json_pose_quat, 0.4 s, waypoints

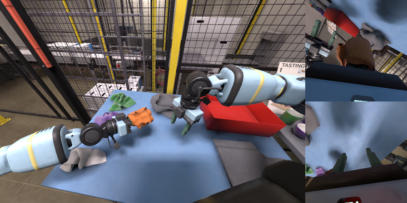R 432 -199 143, -5 17 -98, -95 -31 0, 60. L 523 -47 141, 31 -93 -20, 86 36 -36, 4. Base. Head -14 40. Camera 197 -21 518, 74 -19 -65, -25 -97 0
{"right": {"position": [0.432, -0.199, 0.143], "rotation": [0.054, -0.806, 0.584, 0.073], "gripper": 0.060}, "left": {"position": [0.523, -0.047, 0.141], "rotation": [0.436, 0.329, 0.700, -0.460], "gripper": 0.004}, "base": [0.000, 0.000, 0.000], "head": [-0.249, 0.702]}

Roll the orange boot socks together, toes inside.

{"right": {"position": [0.432, -0.199, 0.142]}, "left": {"position": [0.523, -0.046, 0.140], "rotation": [0.324, 0.167, 0.757, -0.542], "gripper": 0.000}}
